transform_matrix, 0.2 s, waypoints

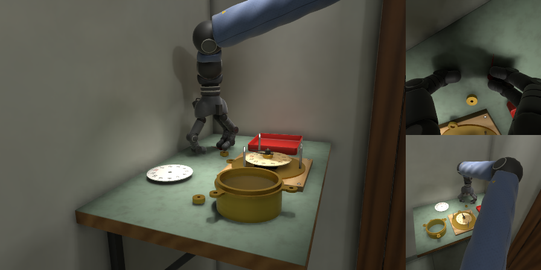R 907 52 3, 0 0 -100, 27 -96 0, 54, tips 0 -36 159, 15 41 160, -15 41 160. Base. Camera 41 374 279, 92 -31 -23, -33 -94 -3
matrix: 0.962 0.274 -0.002 0.907 0.274 -0.962 -0.002 0.052 -0.003 0.001 -1.000 0.003; gripper: 0.054; thumb: 0.000 -0.036 0.159; index: 0.015 0.041 0.160; middle: -0.015 0.041 0.160
base: 0.000 0.000 0.000

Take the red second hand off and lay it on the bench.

matrix: 0.962 0.274 -0.002 0.906 0.274 -0.962 -0.002 0.056 -0.002 0.001 -1.000 0.007; gripper: 0.061; thumb: 0.000 -0.040 0.164; index: 0.015 0.045 0.167; middle: -0.015 0.045 0.167
